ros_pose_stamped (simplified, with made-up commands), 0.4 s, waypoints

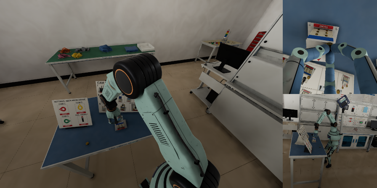R 472 107 112, 1 0 -100, 62 78 1, 5, tips 0 -9 145, 10 5 146, -9 5 146. Base. Camera 41 164 748, 61 -41 -68, -56 -83 0
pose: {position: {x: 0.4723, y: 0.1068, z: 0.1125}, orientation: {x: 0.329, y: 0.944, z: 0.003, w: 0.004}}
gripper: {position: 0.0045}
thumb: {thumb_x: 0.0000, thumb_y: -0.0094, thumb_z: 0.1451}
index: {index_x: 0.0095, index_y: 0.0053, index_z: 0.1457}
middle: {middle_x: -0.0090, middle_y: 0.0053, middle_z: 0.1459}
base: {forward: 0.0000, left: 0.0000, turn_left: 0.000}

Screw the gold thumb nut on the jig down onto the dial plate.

pose: {position: {x: 0.4713, y: 0.1064, z: 0.1101}, orientation: {x: 0.731, y: 0.683, z: 0.001, w: 0.001}}
gripper: {position: 0.0000}
thumb: {thumb_x: 0.0000, thumb_y: -0.0066, thumb_z: 0.1438}
index: {index_x: 0.0026, index_y: 0.0015, index_z: 0.1420}
middle: {middle_x: -0.0023, middle_y: 0.0012, middle_z: 0.1423}
base: {forward: 0.0003, left: -0.0001, turn_left: 0.000}
